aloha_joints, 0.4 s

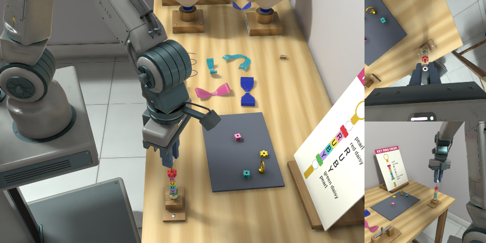R joints 20 15 -40 112 12 57 -22, 305 -349 166, 0 0 -100, -70 -72 0, 16. Torso joints 438. Camera 166 -871 798, 21 68 -70, 95 -32 -2
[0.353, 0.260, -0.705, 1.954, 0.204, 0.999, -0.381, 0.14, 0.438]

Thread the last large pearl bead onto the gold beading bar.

[0.370, 0.292, -0.692, 1.983, 0.233, 0.946, -0.407, 0.00, 0.438]
